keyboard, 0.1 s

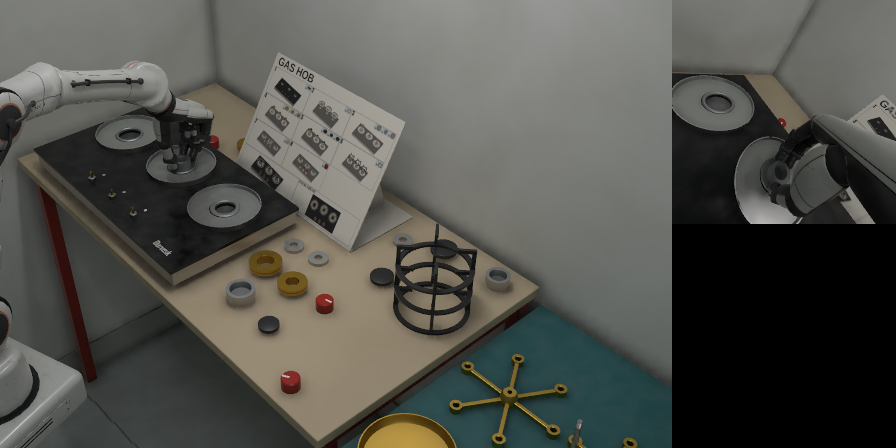R -354 1103 1685, -1 100 -2, 41 2 91, 35, tips 22 40 176, 34 96 178, 9 96 178, -14 60 79, -31 59 72. Base. Camera 1187, 0 61 79, 100 0 0

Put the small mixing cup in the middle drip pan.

> z2 thumb 0 -1 0 index 0 1 0 middle 0 1 0
